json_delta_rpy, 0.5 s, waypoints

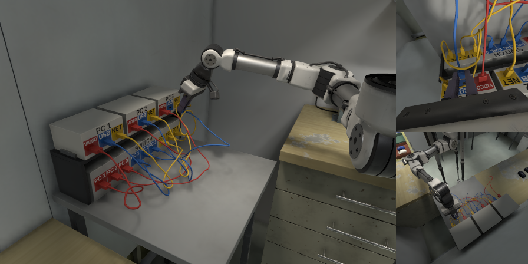R 859 -161 174, 49 11 -87, -20 98 1, 15. Base. Camera 250 507 502, 56 -71 -43, -77 -63 3

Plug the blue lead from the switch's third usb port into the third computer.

{"arm": {"position": {"x": 23.5, "y": 5.1, "z": 2.1}, "rotation": {"roll": -0.6, "pitch": -0.2, "yaw": -0.6}, "grip": 0.00}, "base": {"forward": 0.4, "left": 0.1, "turn_left": 0.0}}
